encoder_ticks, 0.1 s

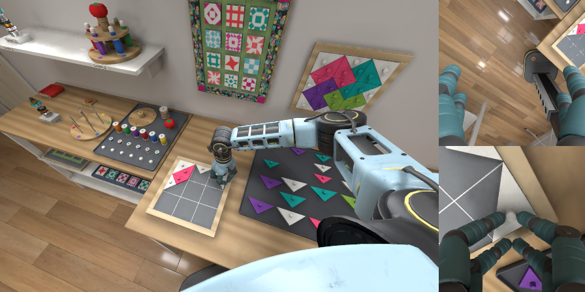R joints 65 40 -97 93 -108 72 -50, 429 -166 43, -8 -2 -100, 30 -96 -1, 12, tips 19 -15 130, 19 13 131, -19 8 130, -19 -8 130. L joints 149 46 -131 65 -58 112 -80, 472 392 552, 0 0 -100, 0 -100 0, 112, tips 19 66 131, 19 -66 131, -19 -66 131, -19 66 131. Torso joints 813. Base. Head -21 52. Camera 124 -26 685, 57 -22 -79, -36 -93 0
2788,2498,948,3108,818,2873,1484,12,19,-15,130,19,13,131,-19,8,130,-19,-8,130,3745,2569,557,2785,1383,3319,1143,112,19,66,131,19,-66,131,-19,-66,131,-19,66,131,813,0,0,2048,1808,2640

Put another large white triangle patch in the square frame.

2790,2500,949,3112,819,2875,1485,24,19,-20,130,19,19,131,-19,18,130,-19,-18,130,3745,2569,557,2784,1383,3319,1143,112,19,66,131,19,-66,131,-19,-66,131,-19,66,131,813,0,0,2048,1808,2640
